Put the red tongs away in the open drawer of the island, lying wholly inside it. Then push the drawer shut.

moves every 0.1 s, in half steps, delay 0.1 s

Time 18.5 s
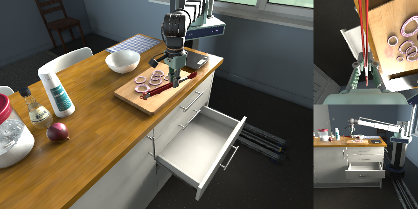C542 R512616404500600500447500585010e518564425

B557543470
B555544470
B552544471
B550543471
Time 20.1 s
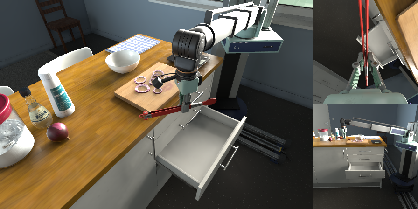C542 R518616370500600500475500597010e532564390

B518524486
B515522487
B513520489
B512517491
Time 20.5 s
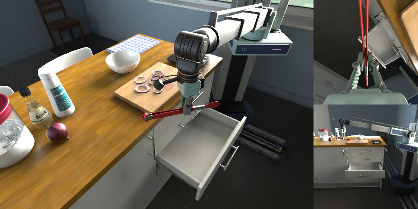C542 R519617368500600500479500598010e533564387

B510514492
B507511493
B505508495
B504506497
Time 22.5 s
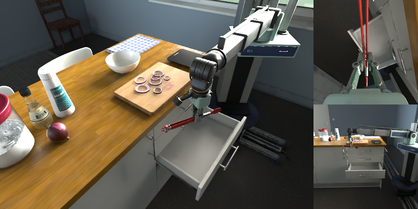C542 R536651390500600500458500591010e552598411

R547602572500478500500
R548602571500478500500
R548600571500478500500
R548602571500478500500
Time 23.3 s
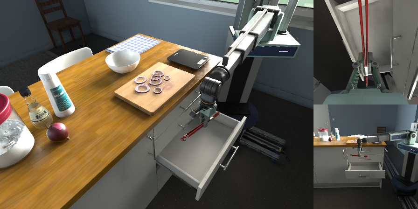C542 R553688415500600500434500576010e569630437

R545606565500480500500
R540610557500482500500
R532618547500486500500
R522624535500490500500
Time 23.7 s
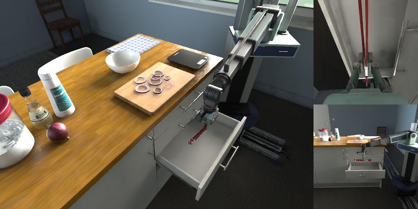C542 R561708426500600500426500567010e576647447

R516628524500492500500
R510628512
R504628504
R501616501
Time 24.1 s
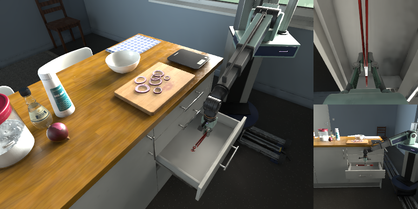C542 R564731430500600500423500564010e578667449

R500600500
R500574500
R500552500
R500538500
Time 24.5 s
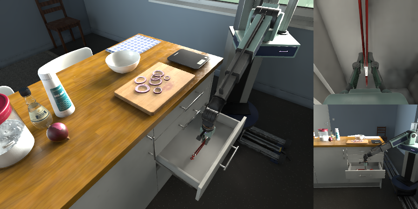C542 R564748430500600500423500564010e577681448

R500528500
R500516500
R500508500500500500540
R500502500500500500540
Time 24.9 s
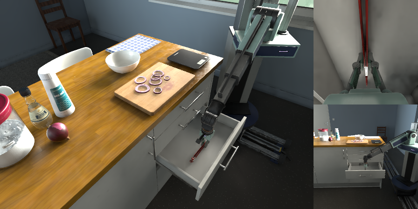C542 R564753430500600500423500564010e577684448

R500502500500500500540
R500502500500500500540
hold
hold
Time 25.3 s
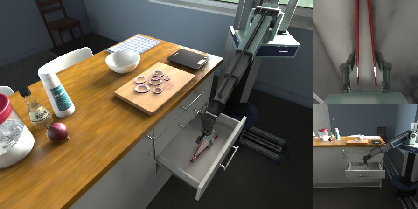C542 R564753430500600500423500564066e577684448

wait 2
R501478501501500501500
R503452500503500503500
R506420497504500504500
R506398494506500506460
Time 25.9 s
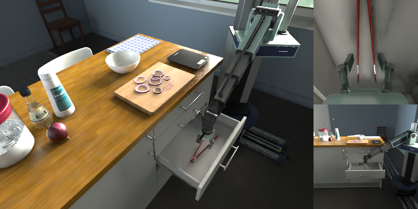C542 R564748430499600501423499564066e578678447

R507382493506500508460
R512376490507500510460
R528382477513500515460
R549396461519500521461
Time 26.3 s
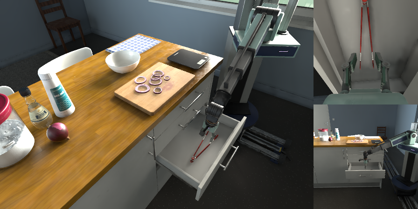C542 R566728429494600505423492564025e584659444

R569426442523500528500
R586456430525500532500
R594480421528500535500
R597494419528500535500
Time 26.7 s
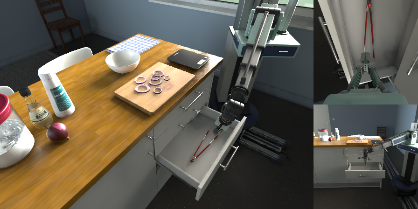C542 R578715419478596518426471561000e604653427

R596502420528500535500
R592512424528502535500
R576538437529502533500
R556568453529500533500
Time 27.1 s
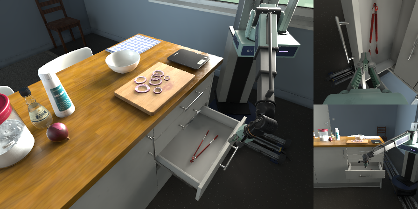C542 R595716405458584535436446554000e627662406

R529596475526500531500
R508608494523500528500
R488592513516500521500
R471566525510500512500
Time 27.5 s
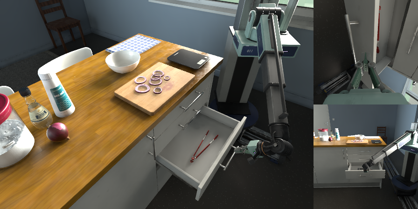C542 R600732401444568547448427544000e636685396

R463534533506500506500
R461514532
R461502532
R458500535
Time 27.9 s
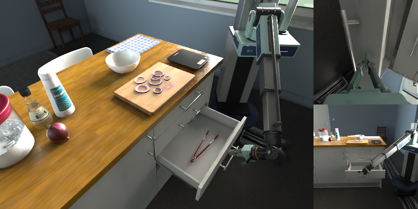C542 R593738406441564549451423541000e631690400

R443500548
R426500560
R417500570
R411500573
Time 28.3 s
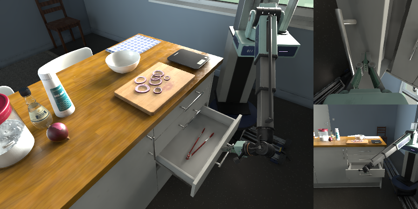C542 R584738414441564549450423541000e621690409

R410500574
R410500574
R411500576
R411500576
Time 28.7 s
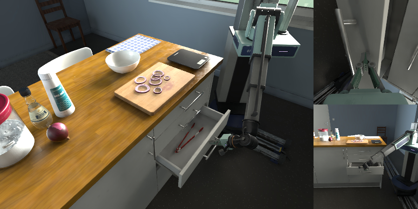C542 R568738427441564549450424541000e608690421

R411500576
R411500576
R414500573
R420500567
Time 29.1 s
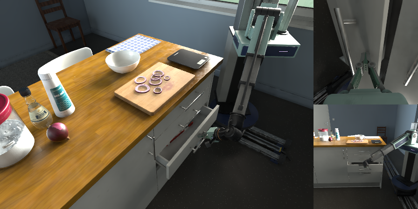C542 R553738440441564549450424541000e595689432

R435498554
R450498541
R467498529
R475498520
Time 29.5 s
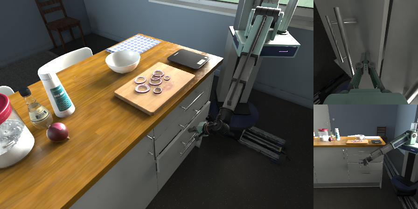C542 R542738449441564549450424541000e586689440

R486500512
hold
hold
hold
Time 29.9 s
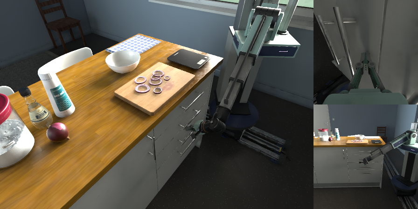C542 R539738451441564549451423541000e585689441

R512494490
R528486477
R546476461
R558470451500500500540
R569464442500500500540
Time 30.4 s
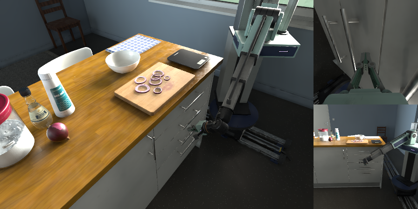C542 R545735446441564549451423541000e591686436

R575462439500500500540
R572462442500500500540
R562466449500500500540
R549476461500500500540
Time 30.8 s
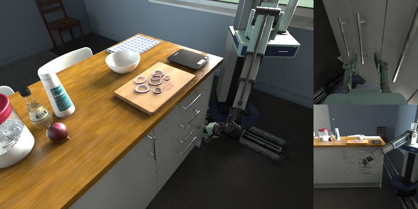C542 R557729436441564549451423541053e602680427

R536484471500500500535
R521490484
hold
hold
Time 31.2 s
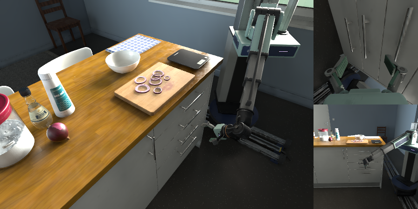C542 R563726431441564549451423541096e606678424

hold
hold
hold
hold
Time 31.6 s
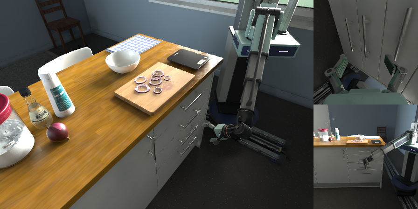C542 R563726431441564549451423541096e606678424

hold
hold
hold
hold
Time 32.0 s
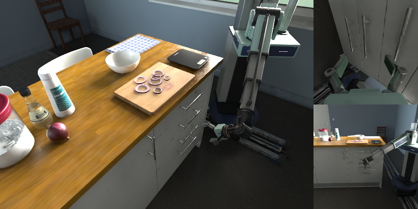C542 R563726431441564549451423541096e606678424

done
